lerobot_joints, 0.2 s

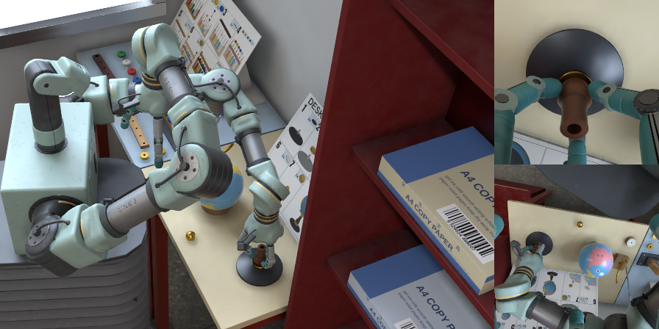R joints 128 9 -65 105 -92 132 152, 251 6 427, 0 0 -100, 0 100 0, 142, tips 0 -82 147, 71 41 147, -71 41 147. L joints 99 3 -113 83 -101 82 -141, 500 -39 51, 0 0 -100, -97 23 0, 29, tips 0 21 146, 22 -12 146, -18 -10 146. Torso joints 314. Base. Camera 242 -1192 1533, 12 70 -70, 99 -11 7
{"right_j1.pos": 128.1, "right_j2.pos": 9.2, "right_j3.pos": -65.0, "right_j4.pos": 104.8, "right_j5.pos": -92.4, "right_j6.pos": 132.0, "right_j7.pos": 152.5, "right_grip.pos": 100, "right_thumb_x.pos": 0.0, "right_thumb_y.pos": -81.8, "right_thumb_z.pos": 146.7, "right_index_x.pos": 70.7, "right_index_y.pos": 40.8, "right_index_z.pos": 146.7, "right_middle_x.pos": -70.7, "right_middle_y.pos": 40.8, "right_middle_z.pos": 146.7, "left_j1.pos": 98.7, "left_j2.pos": 2.9, "left_j3.pos": -112.9, "left_j4.pos": 82.7, "left_j5.pos": -101.2, "left_j6.pos": 81.9, "left_j7.pos": -141.1, "left_grip.pos": 20, "left_thumb_x.pos": 0.0, "left_thumb_y.pos": 21.2, "left_thumb_z.pos": 146.1, "left_index_x.pos": 21.7, "left_index_y.pos": -12.3, "left_index_z.pos": 145.9, "left_middle_x.pos": -18.2, "left_middle_y.pos": -9.7, "left_middle_z.pos": 145.8, "t1.pos": 314.1, "forward.pos": 0.0, "left.pos": 0.0, "turn_left.pos": 0.0}

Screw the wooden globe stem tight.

{"right_j1.pos": 128.1, "right_j2.pos": 9.2, "right_j3.pos": -65.0, "right_j4.pos": 104.8, "right_j5.pos": -92.4, "right_j6.pos": 132.0, "right_j7.pos": 152.5, "right_grip.pos": 100, "right_thumb_x.pos": 0.0, "right_thumb_y.pos": -81.8, "right_thumb_z.pos": 146.7, "right_index_x.pos": 70.7, "right_index_y.pos": 40.8, "right_index_z.pos": 146.8, "right_middle_x.pos": -70.7, "right_middle_y.pos": 40.8, "right_middle_z.pos": 146.8, "left_j1.pos": 98.9, "left_j2.pos": 2.8, "left_j3.pos": -113.1, "left_j4.pos": 82.8, "left_j5.pos": -101.3, "left_j6.pos": 81.7, "left_j7.pos": -143.0, "left_grip.pos": 22, "left_thumb_x.pos": 0.0, "left_thumb_y.pos": 23.2, "left_thumb_z.pos": 146.1, "left_index_x.pos": 23.2, "left_index_y.pos": -13.3, "left_index_z.pos": 145.9, "left_middle_x.pos": -20.9, "left_middle_y.pos": -11.2, "left_middle_z.pos": 145.7, "t1.pos": 314.1, "forward.pos": 0.0, "left.pos": 0.1, "turn_left.pos": 0.0}
